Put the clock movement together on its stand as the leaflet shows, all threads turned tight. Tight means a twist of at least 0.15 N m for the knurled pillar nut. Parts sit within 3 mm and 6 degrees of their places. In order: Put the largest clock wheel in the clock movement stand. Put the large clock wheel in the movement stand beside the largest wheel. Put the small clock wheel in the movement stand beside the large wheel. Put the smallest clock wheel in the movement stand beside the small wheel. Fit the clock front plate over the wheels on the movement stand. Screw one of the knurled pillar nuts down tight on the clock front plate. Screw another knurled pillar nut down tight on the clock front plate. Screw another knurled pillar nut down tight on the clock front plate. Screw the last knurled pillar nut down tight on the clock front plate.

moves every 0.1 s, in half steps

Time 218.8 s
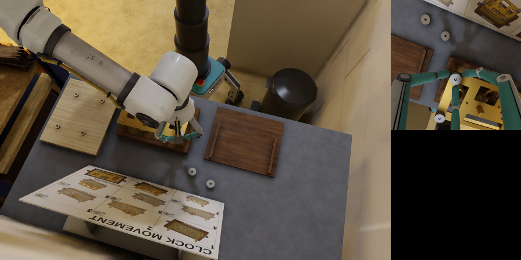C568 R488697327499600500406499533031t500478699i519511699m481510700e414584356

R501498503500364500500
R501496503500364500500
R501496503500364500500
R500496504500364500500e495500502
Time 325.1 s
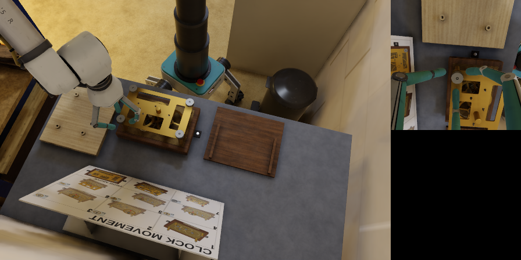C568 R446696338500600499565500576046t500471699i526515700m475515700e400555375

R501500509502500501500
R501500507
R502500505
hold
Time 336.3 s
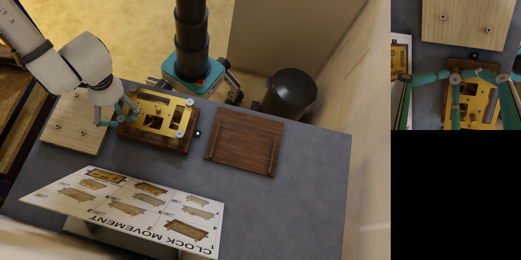C568 R446697339500600500555500584029t500479699i518510699m482510699e400556375

R501498503500376500500t500499500i501501500
R501498503498410499500
R501496503498452499500
hold
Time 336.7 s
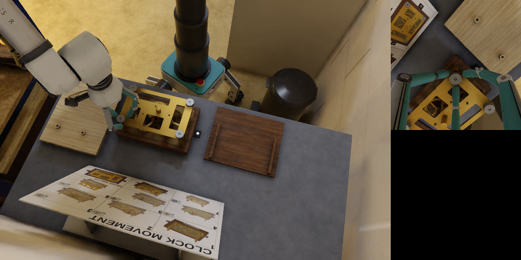C568 R446697339500600500501500600031t500478700i519511699m481511700e400556375

hold
hold
R502500501
R500500500t500503500i499499500m503499500
Rt500505500i497498500m505497500
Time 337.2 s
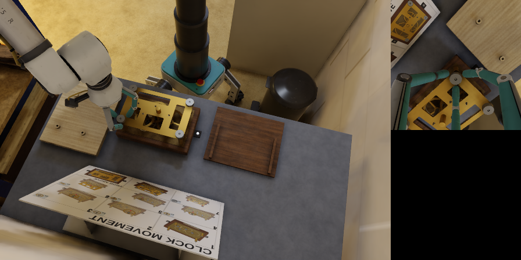C568 R446697339501600500499500600031t500478699i519511699m481511700e400556375

Rt500505500
Rt500505500i497498500m504497500
Rt500505500i497498500m505497500
Rt500501500i497498501m501500500
Rt500499499i501500500
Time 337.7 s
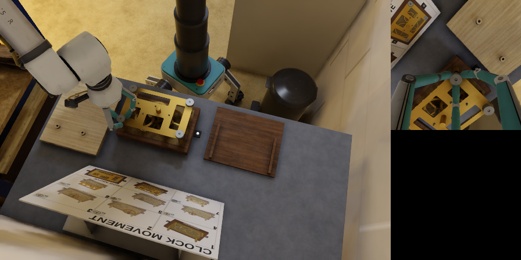C568 R446697338501600500499500600021t500484700i515509699m485508700e400556375

Rt500506498i495497498m507495497
Rt500511497i490494496m514492495
Rt500513496i487492495m516491494
R501498503500502500500
R500498504500514500500t500509497i490494496m512493495e499510497
R500498504500528500500
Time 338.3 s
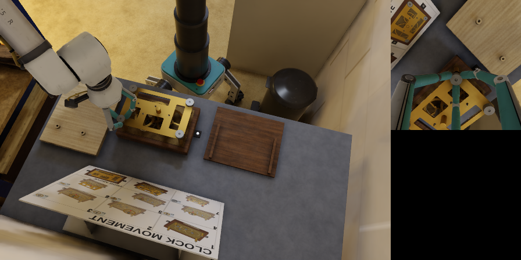C568 R446697338501600500501500600018t500485699i514508699m486508700e399556375

R500498504500526500500
hold
hold
Rt500511497i487495496m513490495
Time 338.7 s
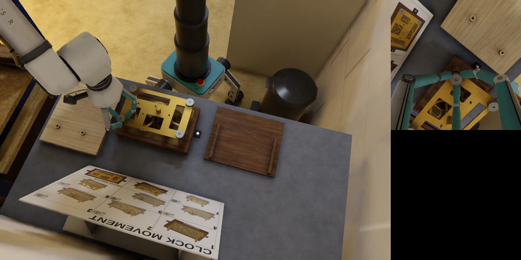C568 R446697338501600500513500599018t500485699i514507699m487509699e399556375

Rt500512496i485494495m514489494
Rt500516495i481492493m518487492
R501496503t500524491i471487487m528481486
R501496503499502502500t500525490i470486486m530480485
R501496503499514502500
R502496505500526500500i470485486m530479485
R500496504500534500500
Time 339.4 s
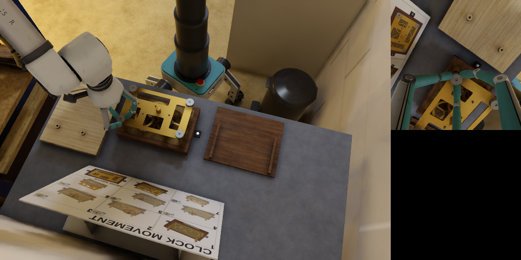C568 R446697338500600500519500598017t500486699i514507699m488509699e400556375

R500496504500538500500
R500496504500538500500i467488486m527477485
R500496504500538500500e498508499
R500496504500526500500i466491486m524475485
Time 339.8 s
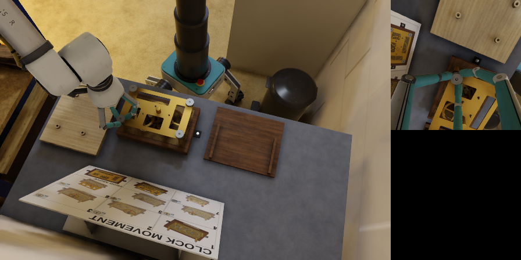C568 R446697338500600500542500591017t500486698i516504699m491511699e400556375

Ri465493486m523474486
R498496506500506500500i464494486m522472486
hold
Ri463495486m521471486
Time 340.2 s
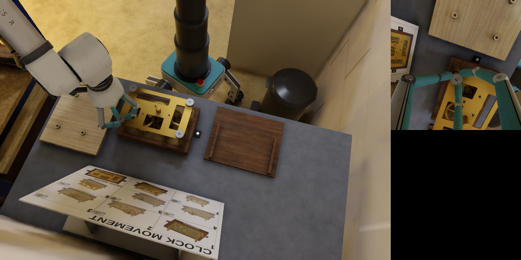C568 R446697338500600500545500589017t500486699i516504699m491512699e400556375

hold
R503496503500510500500t501524491i464496486m523469485
R506498502500518500500t501524490i467497486m524468484
R506498502500524500500
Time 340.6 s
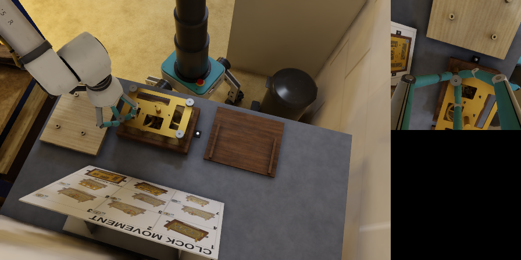C568 R446697338500600500549500587016t500486698i513504698m489512700e400556375

R504496502500524500500t501524491i466498487m523467484
R504496502500518500500
Rt501524491i465500487m522465484
Rt501524490i465501486m522464483
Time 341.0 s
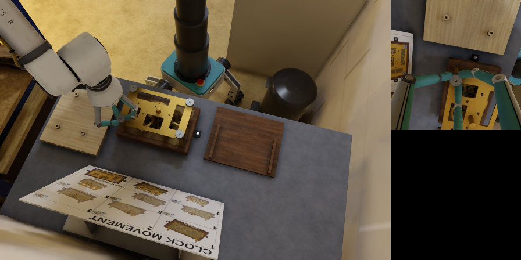C568 R445697338500600500557500582016t500486698i513504698m489512700e400556375

Rt501524490i465502486m521463483
hold
Rt501524491i465503487m521462483
R506496502498508499500
R506496502498512499500
R506496502498512499500
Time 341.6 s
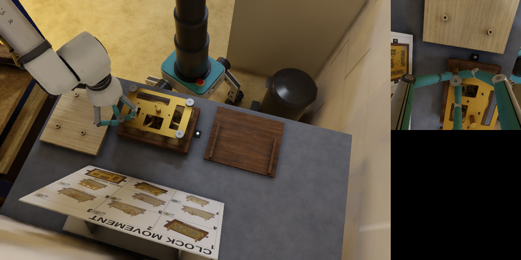C568 R445697339500600500559500581016t500486698i513504698m488512700e400555375

R506498501500508500500
hold
hold
hold
R506496501500508500500
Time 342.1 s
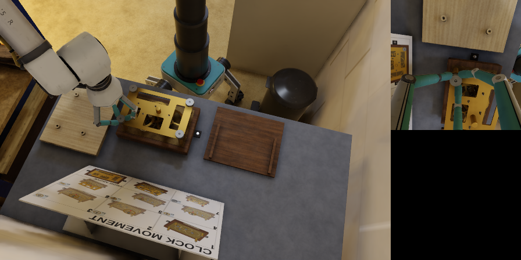C568 R445697339500600500561500579016t500486698i513504698m489512700e400555375

R506496501500514500500
hold
Rt501525490i473492488
R502498510500504500500t500524491i501481498m527500491
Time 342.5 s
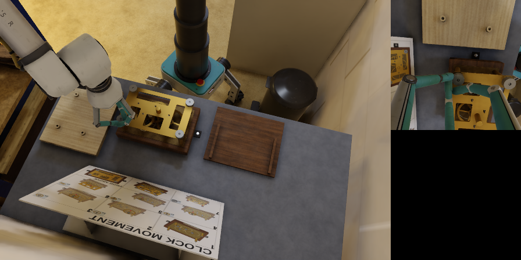C568 R446697337500600500566500575019t500490697i480507686m492487693e401555374

Rm527502491
Rt500522492m528503491
Rt500521492i497489497m528501490
Rm529501490
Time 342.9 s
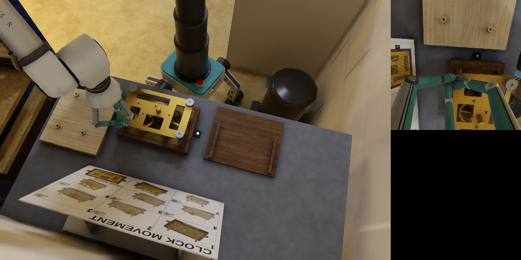C568 R445697337500600499566501575011t500493697i486501690m492487694e401555375

R502496505500500500500t500522492i496489496
hold
Rt500522491i496489495m530500489
Rt500521491i495488495
Rm530500489
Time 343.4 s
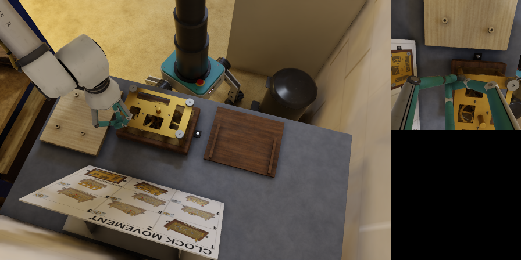C568 R444697336499600499566501575009t500496697i486501690m493487695e401555375

Ri493490495m527493488
Rt500513494i499494498m521497492
Rt500493500i518505505m498511501
Rt500476503i536515509m479522505
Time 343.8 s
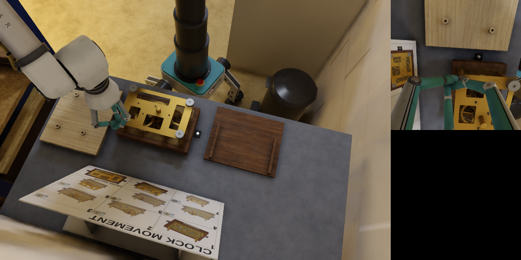C568 R444697336499600499567501575010t500498696i487499690m497482693e401555375

Rt500472503i539517509m474526506
Rt500474504i538517510
Rt500491501i536518509m493515502
Rt500499500i533517508
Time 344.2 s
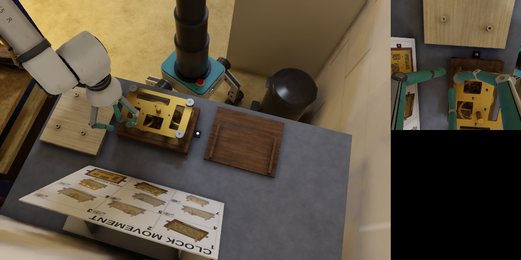C568 R446696337500600498567501575036t500469700i512507694m472509699e401554375

R498508506i532517508
R497498507t500501500i531517507
R501476503i503502501
R503442497493494501500i487493498
